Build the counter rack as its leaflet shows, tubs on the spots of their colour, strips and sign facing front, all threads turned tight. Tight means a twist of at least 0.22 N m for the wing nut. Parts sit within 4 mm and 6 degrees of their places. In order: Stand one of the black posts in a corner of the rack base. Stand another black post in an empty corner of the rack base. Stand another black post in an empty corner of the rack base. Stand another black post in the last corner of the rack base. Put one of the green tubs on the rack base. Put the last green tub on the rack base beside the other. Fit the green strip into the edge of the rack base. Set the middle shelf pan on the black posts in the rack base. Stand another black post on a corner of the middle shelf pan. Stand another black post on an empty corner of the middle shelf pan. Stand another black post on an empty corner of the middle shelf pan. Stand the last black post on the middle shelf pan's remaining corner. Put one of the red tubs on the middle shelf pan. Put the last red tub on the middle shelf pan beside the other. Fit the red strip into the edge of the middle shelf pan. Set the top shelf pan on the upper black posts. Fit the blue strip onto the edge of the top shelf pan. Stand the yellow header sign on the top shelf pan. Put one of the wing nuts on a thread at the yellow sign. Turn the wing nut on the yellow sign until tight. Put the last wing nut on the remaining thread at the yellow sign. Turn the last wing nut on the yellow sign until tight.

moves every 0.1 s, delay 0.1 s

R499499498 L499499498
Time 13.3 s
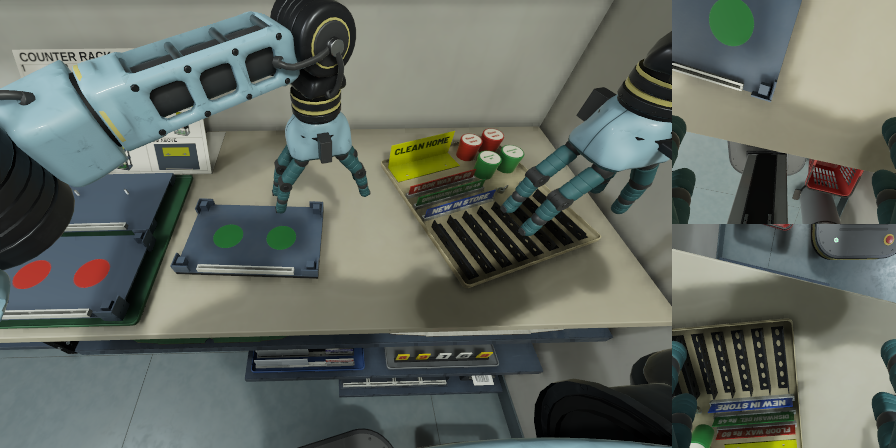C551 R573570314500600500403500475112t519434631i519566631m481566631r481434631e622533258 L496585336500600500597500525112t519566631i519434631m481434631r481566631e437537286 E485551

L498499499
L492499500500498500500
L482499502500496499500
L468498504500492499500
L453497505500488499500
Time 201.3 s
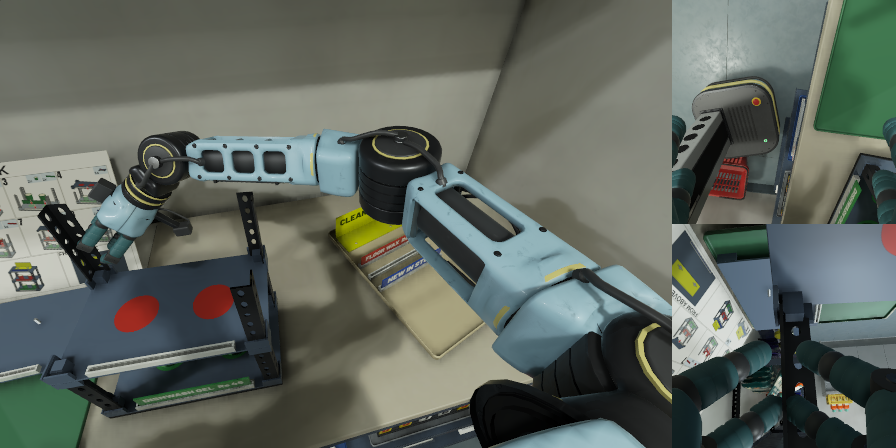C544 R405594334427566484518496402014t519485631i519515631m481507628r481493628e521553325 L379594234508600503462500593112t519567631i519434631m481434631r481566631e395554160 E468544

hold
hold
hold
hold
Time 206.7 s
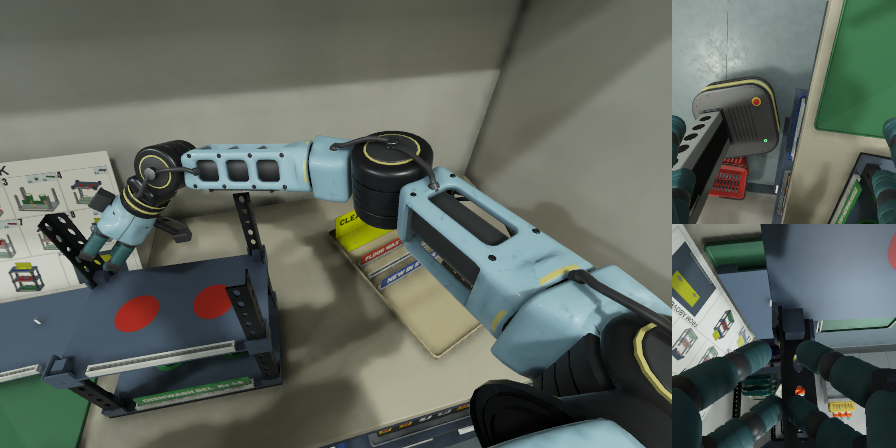C544 R404599334428568486517497402014t519485631i519515631m481507628r481493628e519554325 L379594234508600503462500593112t519567631i519434631m481434631r481566631e395554160 E468544

hold
Rm500491496r500509496
Rm500497499r500503499
Rt500499500i500501500m500501500r500499500
Rt500496500i500504500m500503500r500497500
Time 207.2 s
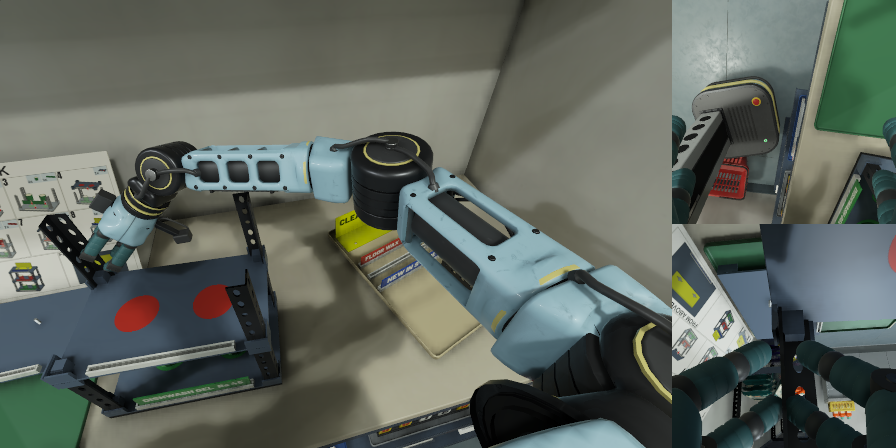C544 R404599334428568486517497402014t519485631i519515631m481507628r481493628e519555325 L379594234508600503462500593112t519567631i519434631m481434631r481566631e394554160 E468544

Ri500503500m500504500r500497500
hold
Ri500501500
Ri500501500m500505501r500495501
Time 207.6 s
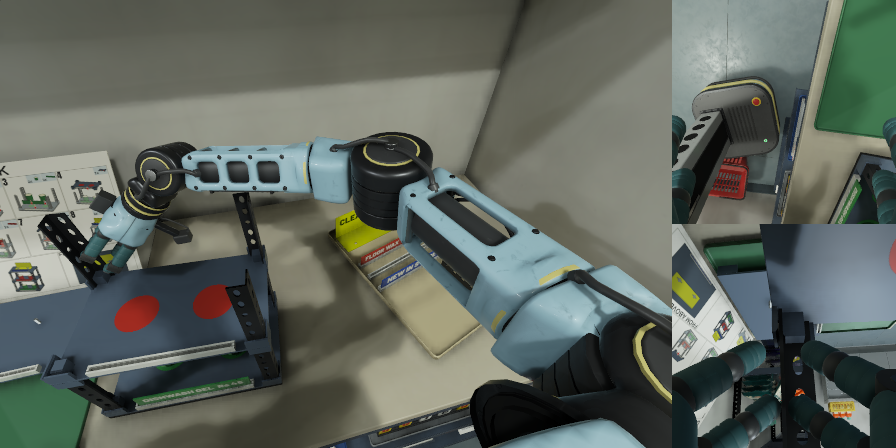C544 R404599334428568486517497402020t519481631i519518631m481511628r481490628e519555325 L379594234508600503462500593112t519567631i519434631m481434631r481566631e394554160 E468544

Rm500506502r500493502
Rm500506502r500493502
R502498500m500505502r500495502
R506494500r500497501
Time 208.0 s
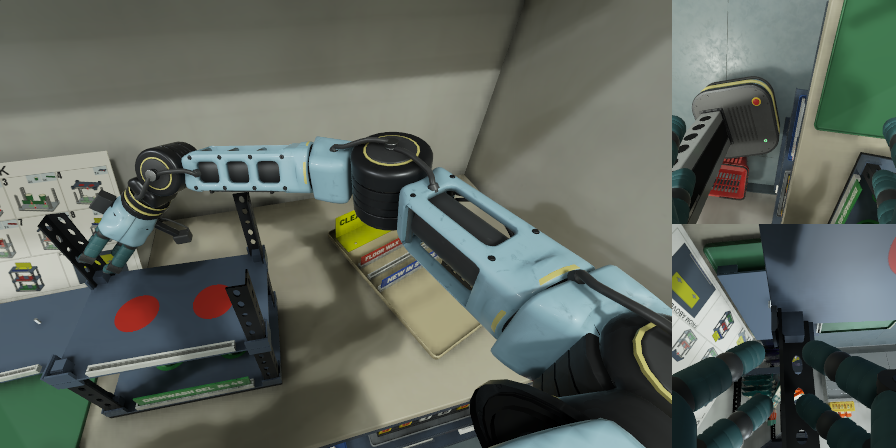C544 R404599334428568486517497402021t519481631i519519631m481516630r481484630e519555325 L379594234508600503462500593112t519567631i519434631m481434631r481566631e394554160 E468544

R512487501
R520474503
R527461505
R532445505500500499500
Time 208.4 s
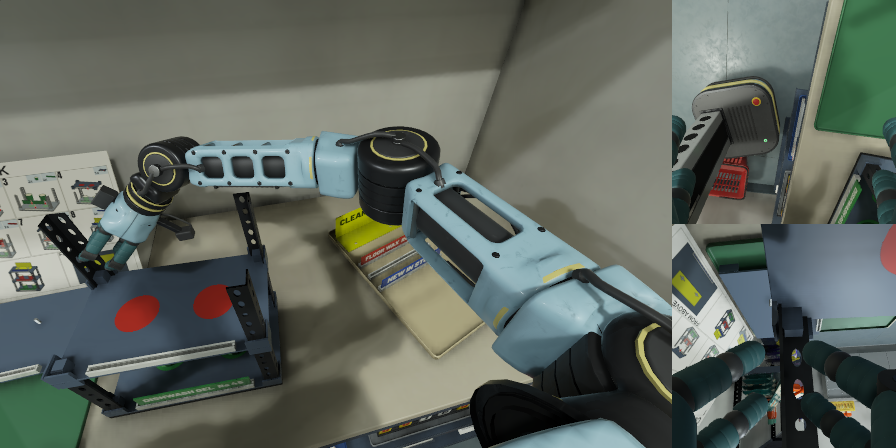C544 R406596334428568486517498401022t519481631i519519631m481519631r481482631e521553326 L379594234508600503462500593112t519567631i519434631m481434631r481566631e395554160 E468544

R536435505501501497500
R547436505501505492500
R559444505502509487500
R571457506502512482500
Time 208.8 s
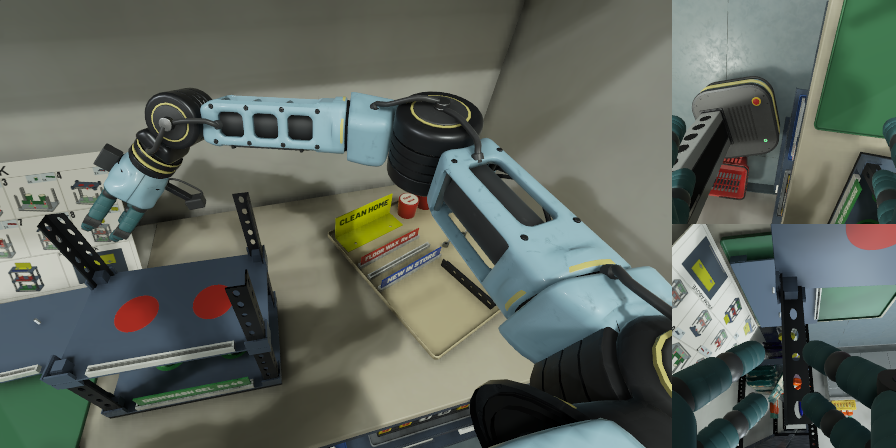C544 R416579336429570488515498401022t519481631i519519631m481519631r481481631e531543329 L379594234508600503462500593112t519567631i519434631m481434631r481566631e394554160 E468544

R579467507501515479500
R583476508500516476500
R585484509499517475500
R586490509498517474500e539477491
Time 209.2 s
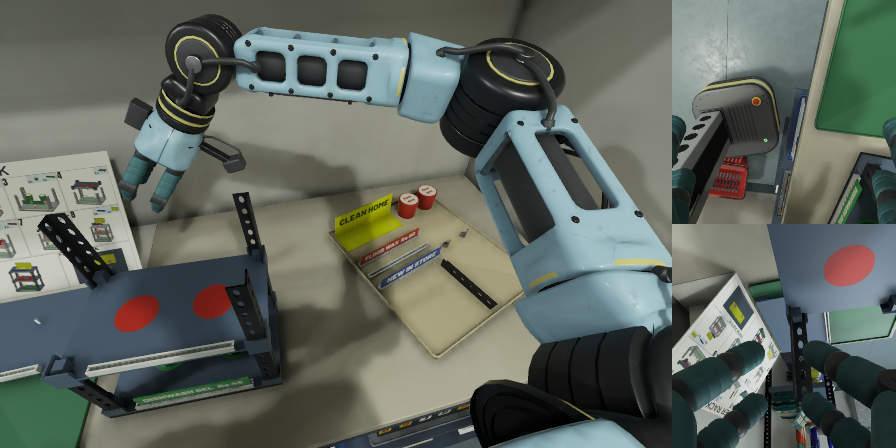C544 R438568338443582498500498400022t519481631i519519631m481519631r481481631e545531329 L379594234508600503462500593112t519567631i519434631m481434631r481566631e394554160 E468544

R586496509497517474500
R587501509496517474500
R586506509495517474500
R586511509494517474500
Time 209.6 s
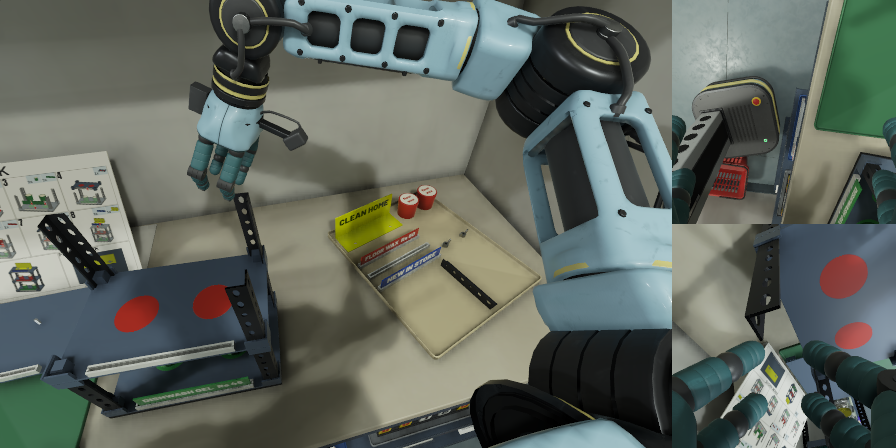C544 R464566341465594505482498402022t519481631i519519631m481519631r481481631e558526326 L379594234508600503462500593112t519567631i519434631m481434631r481566631e394554160 E468544

R585516509493517475500
R584521509492517475500
R583525509491517476500e530510494
R582529509490516477500e528512494
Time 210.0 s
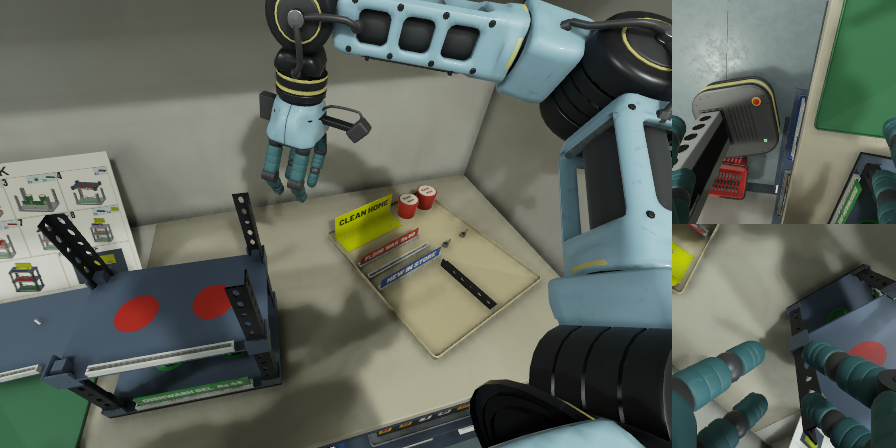C544 R493571345493600502462499407022t519481631i519519631m481519631r481481631e571528324 L379594235508600503462500593112t519567631i519434631m481434631r481566631e394554160 E468544

R581533509489516478500
R579536509489516479500
R578540509488516479500
R576543509488515480500
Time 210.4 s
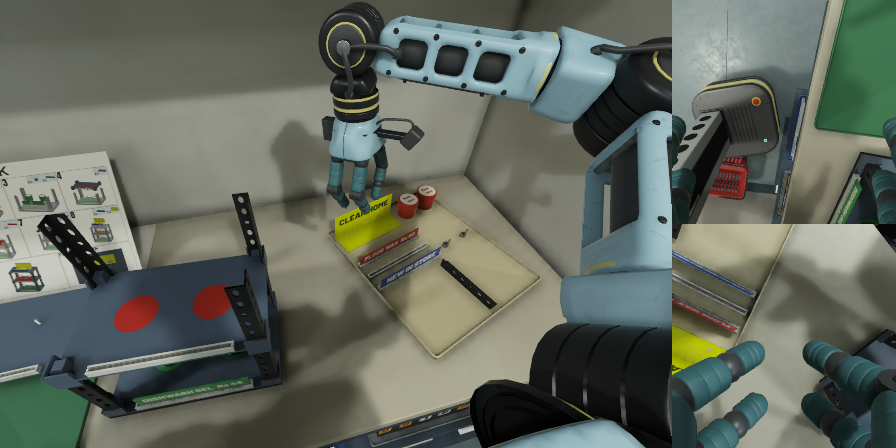C544 R514580347511599492449499414022t519481631i519519631m481519631r481481631e579532322 L379594235508600503462500593112t519567631i519434631m481434631r481566631e394554160 E468544

R574546509487515481500
R573549508487514483500
R572551508487514484500
R570554508487514484500e510519497
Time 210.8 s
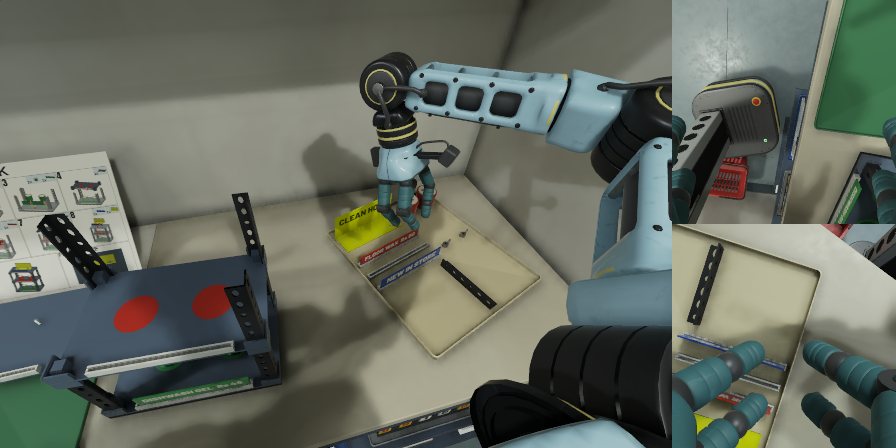C544 R537593350527593476436499424022t519481631i519519631m481519631r481481631e586539320 L379594235508600503462500593112t519567631i519434631m481434631r481566631e394554160 E468544

R569556508487513485500e503517501
R567559507487513486500e497514504
R565559507487512487500e492519508
R559556506488511489500e488521510
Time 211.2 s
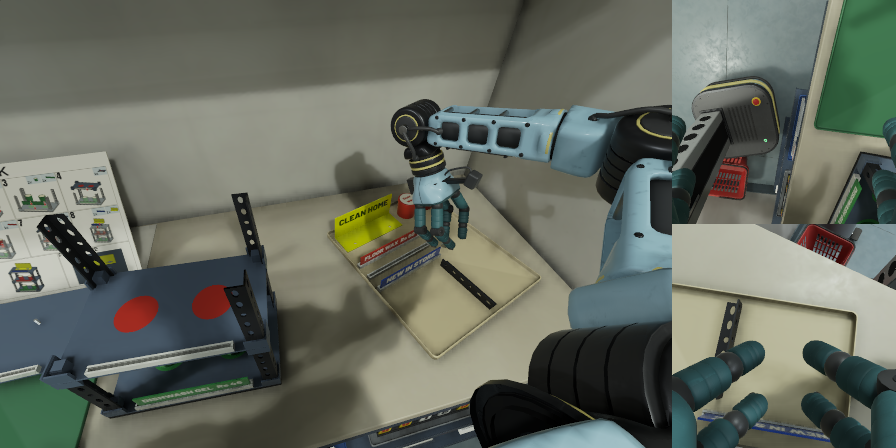C544 R557609352536583458425499434022t519481631i519519631m481519631r481481631e588545320 L379594235508600503462500593112t519567631i519434631m481434631r481566631e394554160 E468544

R553550505489509490500e485523511
R542540504492507493500
R531529503495505495500
R519517502497503497500
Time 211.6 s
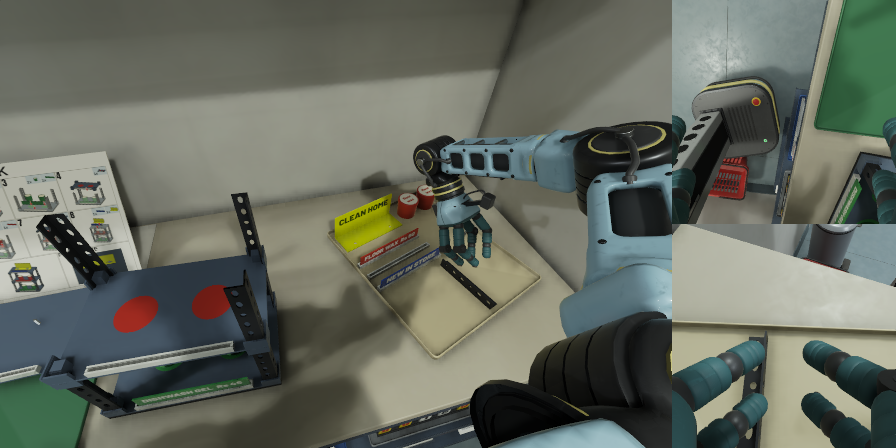C544 R574625353538573443418499443022t519481631i519519631m481519631r481481631e584551323 L379594234508600503462500593112t519567631i519434631m481434631r481566631e394554160 E468544

hold
hold
hold
hold
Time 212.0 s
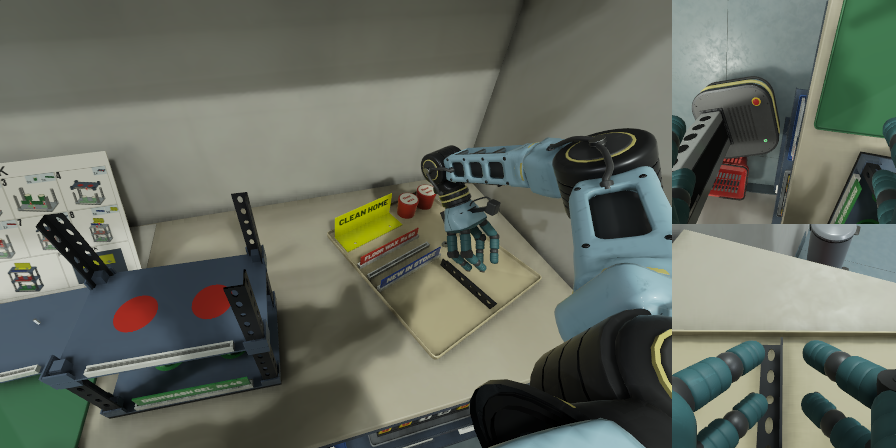C544 R579629354539570440417499445022t519481631i519519631m481519631r481481631e582554324 L379594234508600503462500593112t519567631i519434631m481434631r481566631e394554160 E468544

hold
hold
hold
R499500498
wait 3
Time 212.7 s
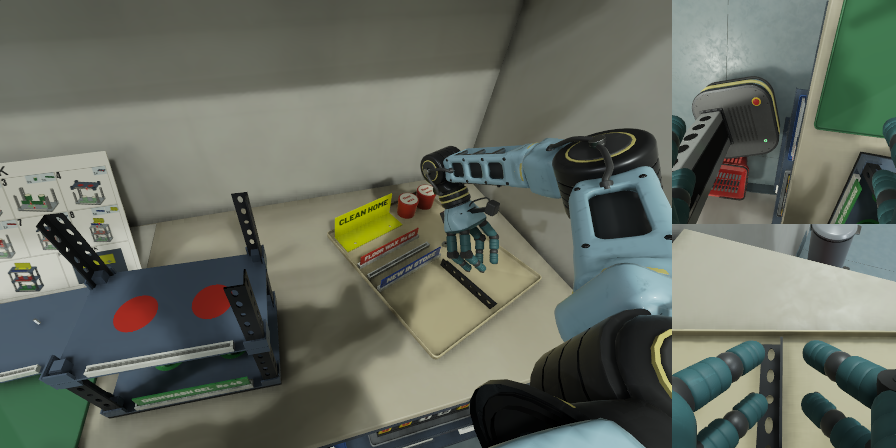C544 R578629354539570441417499445022t519481631i519519631m481519631r481481631e582554324 L379594235508600503462500593112t519567631i519434631m481434631r481566631e394554160 E468544

hold
R500502499t500502499i500497499m500497499r500503499
R501506499t500509497i500487496m500487496r500513496
R502512499501501500500t500503499i500496499m500496499r500504499
R503519499t500509497i500486495m500486495r500514495e495511502
R503527499t500499501i500499501m500499501r500500501e492516503
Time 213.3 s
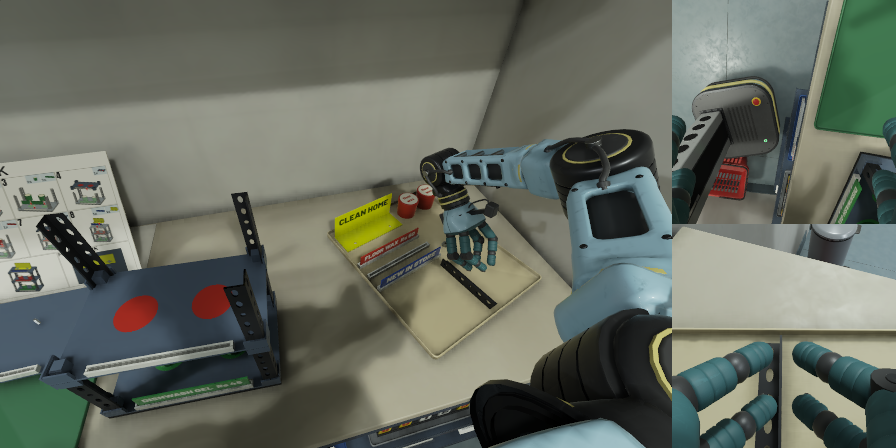C544 R578631354539570440417499445009t519487629i519512629m481512629r481489629e581554324 L379594235508600503462500593112t519567631i519434631m481434631r481566631e394554160 E468544

R503532500501501500500t500506499i500490497m500490497r500509497
R503533499t500496503i500508504m500508504r500492504
R502530500t500496502i500508503m500508503
R501523499
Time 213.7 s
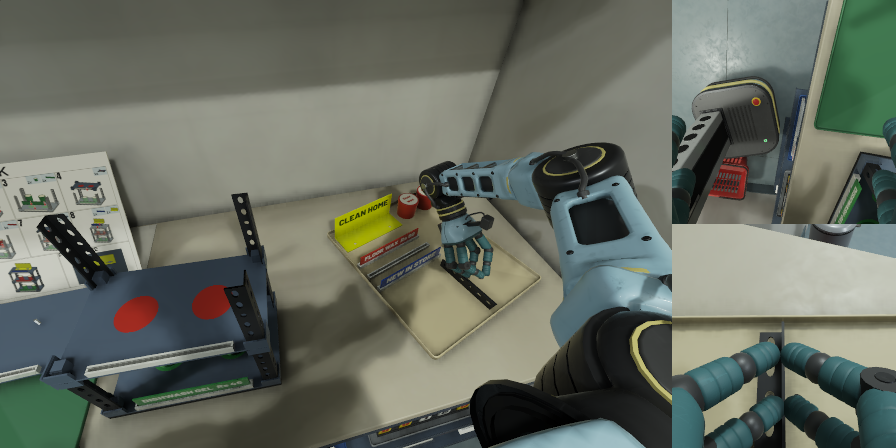C544 R579640354538571440416500446000t519490629i519506628m481507628r481492628e578560325 L379594235508600503462500593112t519567631i519434631m481434631r481566631e394554160 E468544

R500516499
R500509499
hold
hold
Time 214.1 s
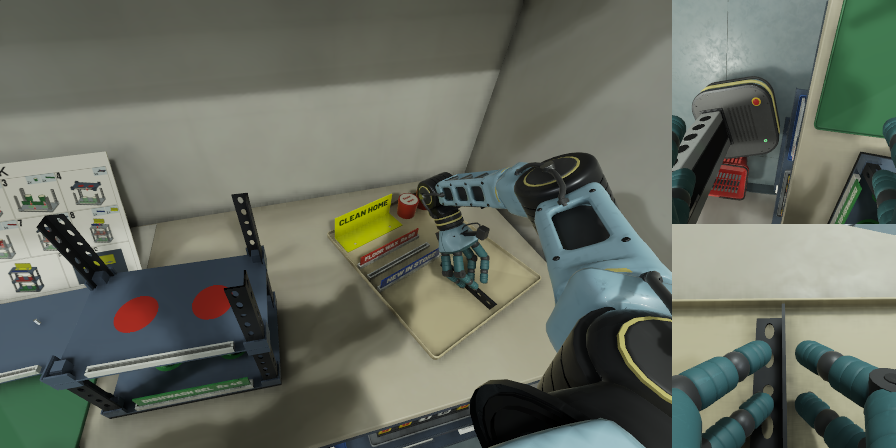C544 R579646354538571440416500446014t519485631i519515631m481515631r481485631e575563326 L379594234508600503462500593112t519567631i519434631m481434631r481566631e394554160 E468544

hold
hold
Rm500487495r500513495
hold
Rm500487494r500513494
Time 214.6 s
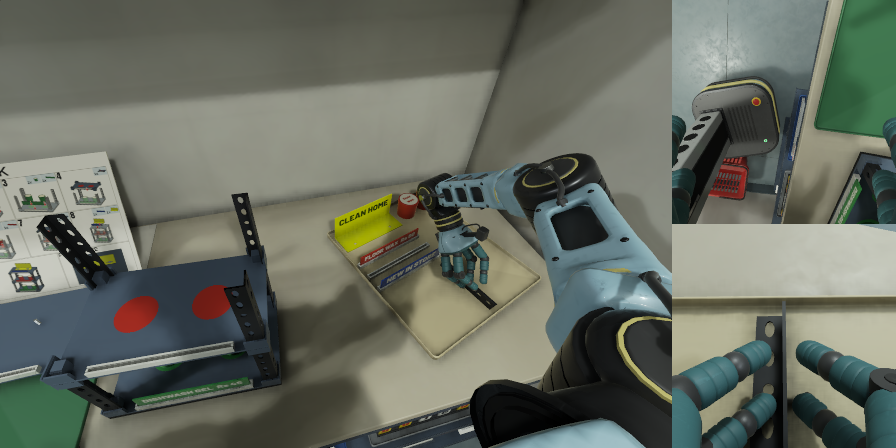C544 R579646354538571441416500446014t519485631i519515631m481510629r481490630e575563326 L379594234508600503462500593112t519567631i519434631m481434631r481566631e394554160 E468544

Rm500488494r500512494
Rm500488494r500512494
hold
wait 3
R500492499
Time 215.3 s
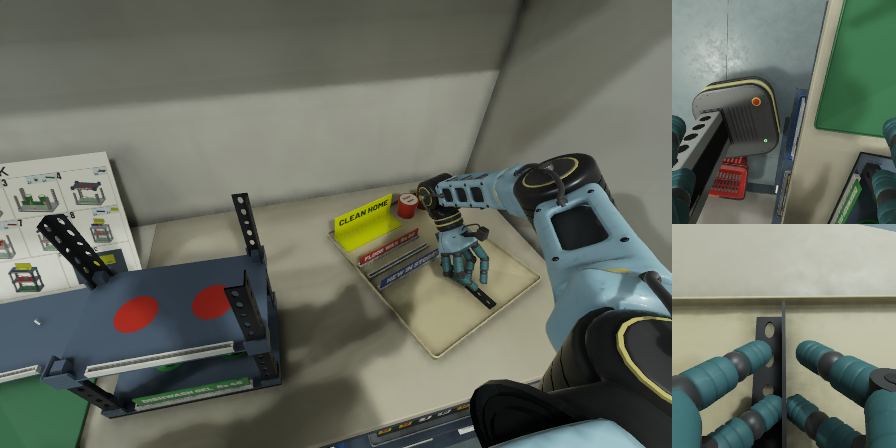C544 R579646354538571441416500446014t519485631i519515631m481507628r481493628e575563326 L379594234508600503462500593112t519567631i519434631m481434631r481566631e394554160 E468544

R499483499
R495467499501499501500
R488453498503498502500
R475442497505495503500
